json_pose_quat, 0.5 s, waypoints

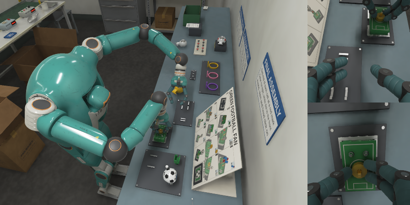R 459 -4 54, 0 -1 -100, -100 0 0, 19, tips 0 -19 144, 12 16 146, -12 18 146. L 518 168 107, 1 -58 -82, -100 -1 0, 37, tips 0 28 145, 12 -26 147, -12 -27 147. Base. Camera 619 -634 936, -20 67 -72, 97 23 -6
{"right": {"position": [0.459, -0.004, 0.054], "rotation": [0.001, 0.709, -0.706, 0.003], "gripper": 0.019, "thumb": [0.000, -0.019, 0.144], "index": [0.012, 0.016, 0.146], "middle": [-0.012, 0.018, 0.146]}, "left": {"position": [0.518, 0.168, 0.107], "rotation": [0.214, 0.677, -0.671, 0.216], "gripper": 0.037, "thumb": [0.000, 0.028, 0.145], "index": [0.012, -0.026, 0.147], "middle": [-0.012, -0.027, 0.147]}, "base": [0.000, 0.000, 0.000]}

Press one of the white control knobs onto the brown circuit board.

{"right": {"position": [0.472, -0.047, 0.114], "rotation": [0.002, 0.802, -0.597, 0.001], "gripper": 0.022, "thumb": [0.000, -0.020, 0.145], "index": [0.012, 0.020, 0.147], "middle": [-0.012, 0.020, 0.147]}, "left": {"position": [0.517, 0.168, 0.107], "rotation": [0.211, 0.675, -0.673, 0.215], "index": [0.012, -0.025, 0.147], "middle": [-0.012, -0.026, 0.147]}, "base": [0.000, 0.001, 0.000]}
